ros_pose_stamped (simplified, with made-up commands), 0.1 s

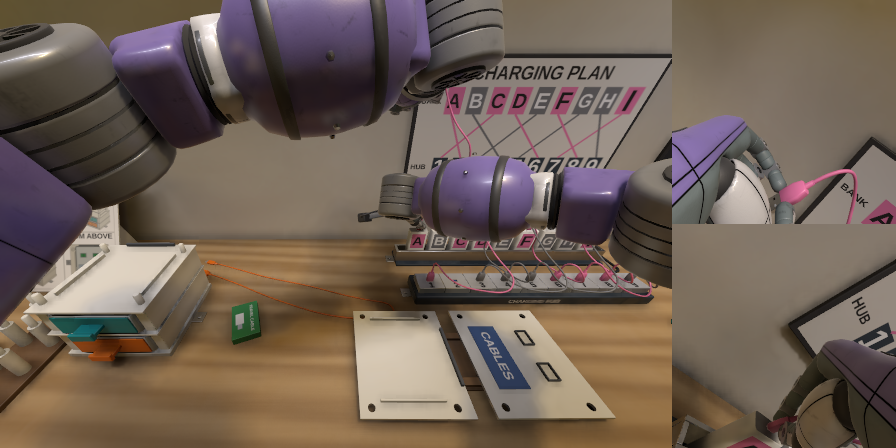R 700 -209 113, 16 -45 -88, 92 -24 30, 0, tips 9 47 121, 17 58 127, 7 45 63, -10 43 55. L 653 -140 398, 67 -61 -42, -67 -74 0, 4, tips 18 -33 106, 19 -59 107, 7 -45 63, -11 -43 56. Base. Head 0 33. Camera 200 0 440, 84 0 -54, 0 -100 0
right_pose: {position: {x: 0.7003, y: -0.2088, z: 0.1130}, orientation: {x: 0.784, y: 0.569, z: -0.069, w: 0.239}}
right_gripper: {position: 0.0000}
right_thumb: {thumb_x: 0.0087, thumb_y: 0.0468, thumb_z: 0.1211}
right_index: {index_x: 0.0168, index_y: 0.0580, index_z: 0.1267}
right_middle: {middle_x: 0.0066, middle_y: 0.0450, middle_z: 0.0625}
right_ring: {ring_x: -0.0098, ring_y: 0.0433, ring_z: 0.0554}
left_pose: {position: {x: 0.6529, y: -0.1397, z: 0.3979}, orientation: {x: 0.787, y: -0.303, z: 0.502, w: 0.193}}
left_gripper: {position: 0.0038}
left_thumb: {thumb_x: 0.0176, thumb_y: -0.0331, thumb_z: 0.1064}
left_index: {index_x: 0.0191, index_y: -0.0591, index_z: 0.1073}
left_middle: {middle_x: 0.0068, middle_y: -0.0448, middle_z: 0.0627}
left_ring: {ring_x: -0.0108, ring_y: -0.0430, ring_z: 0.0556}
base: {forward: 0.0000, left: 0.0000, turn_left: 0.000}
head: {pan: -0.001, tilt: 0.571}

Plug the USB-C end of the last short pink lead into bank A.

right_pose: {position: {x: 0.7002, y: -0.2095, z: 0.1128}, orientation: {x: 0.773, y: 0.587, z: -0.072, w: 0.230}}
right_thumb: {thumb_x: 0.0172, thumb_y: 0.0638, thumb_z: 0.1136}
right_index: {index_x: 0.0213, index_y: 0.0280, index_z: 0.1127}
right_middle: {middle_x: 0.0066, middle_y: 0.0450, middle_z: 0.0624}
left_pose: {position: {x: 0.6532, y: -0.1397, z: 0.3978}, orientation: {x: 0.787, y: -0.303, z: 0.502, w: 0.193}}
left_gripper: {position: 0.0000}
left_thumb: {thumb_x: 0.0187, thumb_y: -0.0412, thumb_z: 0.1032}
left_index: {index_x: 0.0202, index_y: -0.0502, index_z: 0.1016}
left_ring: {ring_x: -0.0103, ring_y: -0.0426, ring_z: 0.0559}
